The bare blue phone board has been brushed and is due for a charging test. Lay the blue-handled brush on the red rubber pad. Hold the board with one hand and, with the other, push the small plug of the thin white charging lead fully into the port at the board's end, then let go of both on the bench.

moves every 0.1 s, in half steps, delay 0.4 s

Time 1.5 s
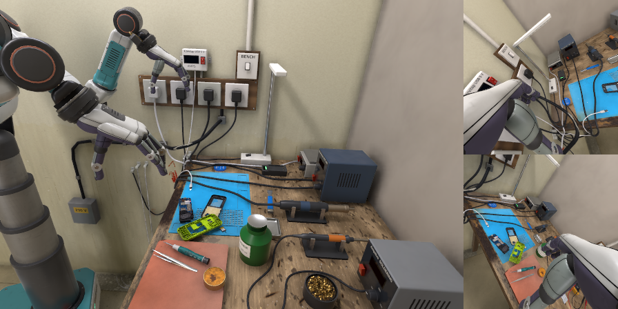C526 R454565360500600500594500534093t515490622i521603619m504605623r487605619l472601598e366537306 L454546462500600500406500466093t515510622i521397619m504395623r487394619l472398598e381562465

hold
Rm500499500
Ri498500500m500485501r500493502l500498501
Ri496500500m500461494r500464501l501481507
Ri495500500m501442477r501442485l504457503
Rm502448465r503438464l509439482
Rm502469470r504460461l509450468
Ri499500500m501488483r503482471l507473470
Rm501496493l503492483
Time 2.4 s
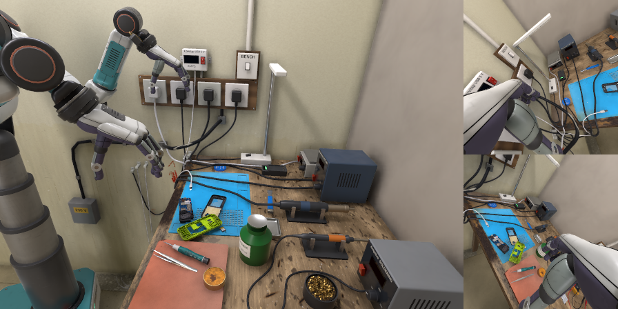C526 R454565360500600500594500534086t515490622i519603619m504579622r487585623l472591603e366537306 L454546462500600500406500466093t515510622i521397619m504395623r487394619l472398598e381562465

Rr500499495
Rr500499498l501499497 Lm500501500
Rr500500498 Li498500500m500515501r500508502l500502501
Li496500500m500539494r500536501l501519507
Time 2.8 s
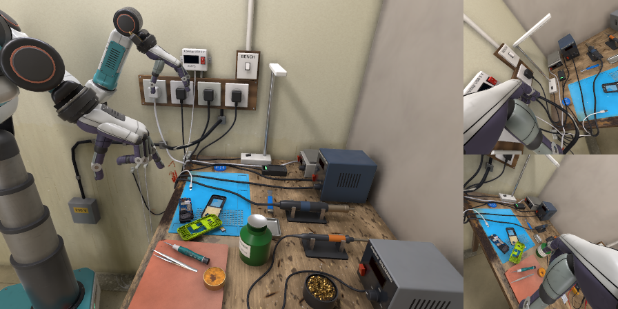C526 R454565360500600500594500534065t515490622i516603619m506537589r491532582l481534575e366537306 L454546462500600500406500466093t515510622i521397619m504395623r487394619l472398598e381562465

Li495500500m501558477r501558485l504543503
Lm502552466r503562465l509561482
Lm502531470r504540461l509550468
Li499500500r503518471l507527470
